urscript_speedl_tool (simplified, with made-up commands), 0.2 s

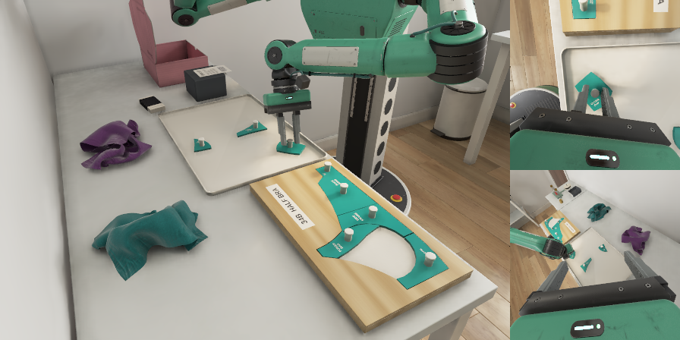R -133 119 1085, -4 64 -77, -99 7 10, 110. L 74 471 830, 7 94 -34, -98 0 -22, 24. Base. Camera 501, -2 56 83, 100 3 0

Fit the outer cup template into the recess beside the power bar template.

right: speedl(in_tool([0.000, 0.000, 0.000, 0.00, 0.00, 0.00]), a=5)
right: rq_move(0)
left: speedl(in_tool([-0.003, 0.002, 0.007, 0.00, 0.00, 0.00]), a=5)
left: rq_move(199)
set_base([0.000, 0.000, 0.00])
